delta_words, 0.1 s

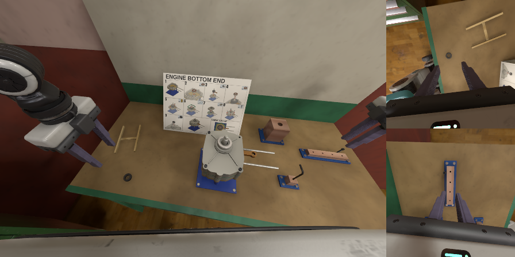R 609 420 279, -1 100 -1, -28 -1 -96, 28. L -277 355 193, 0 100 0, 15 0 99, 62. Base. Camera 551, 0 77 63, 100 0 0

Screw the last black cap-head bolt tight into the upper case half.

R right 45 down 27 away 11 cw 1 tipright 1 L right 0 B500500500
